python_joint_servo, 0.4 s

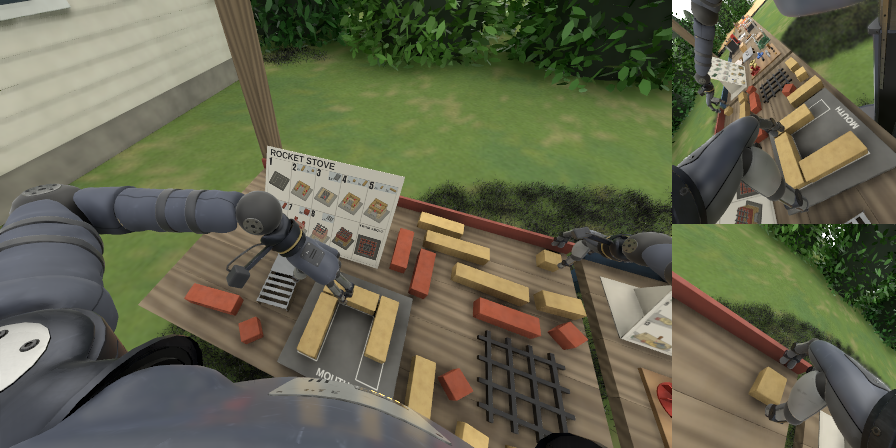R joints 72 64 -104 56 96 -24 7, 596 -585 868, 0 0 -100, 97 -23 0, 65, tips 15 7 125, 24 87 125, 6 87 125, -10 40 66, -21 39 59. L joints 68 56 -85 137 86 -55 -24, 297 87 988, 0 0 -100, 16 99 0, 96, tips 15 12 123, 24 -106 124, 6 -106 125, -10 -40 66, -22 -39 60. Torso joints 764. Base. Camera 123 15 1468, 59 12 -80, 21 -98 0
right.servo_j([1.265, 1.109, -1.819, 0.975, 1.675, -0.424, 0.131])
right.gripper.move(0.065)
right.move_thumb(0.015, 0.007, 0.125)
right.move_index(0.024, 0.087, 0.125)
right.move_middle(0.006, 0.087, 0.125)
right.move_ring(-0.010, 0.040, 0.066)
right.move_little(-0.021, 0.039, 0.059)
left.servo_j([1.189, 0.986, -1.485, 2.387, 1.501, -0.963, -0.417])
left.gripper.move(0.096)
left.move_thumb(0.015, 0.012, 0.123)
left.move_index(0.024, -0.106, 0.124)
left.move_middle(0.006, -0.106, 0.125)
left.move_ring(-0.010, -0.040, 0.066)
left.move_little(-0.022, -0.039, 0.060)
torso.move(0.764)
base.move(0.000, 0.000, 0.000)

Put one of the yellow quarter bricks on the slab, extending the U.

right.servo_j([1.166, 1.055, -1.772, 0.885, 1.754, -0.376, 0.042])
right.gripper.move(0.049)
right.move_thumb(0.015, 0.019, 0.125)
right.move_index(0.024, 0.075, 0.125)
right.move_middle(0.006, 0.075, 0.125)
right.move_little(-0.021, 0.039, 0.060)
left.servo_j([1.189, 0.986, -1.485, 2.388, 1.500, -0.963, -0.417])
left.move_thumb(0.015, 0.013, 0.123)
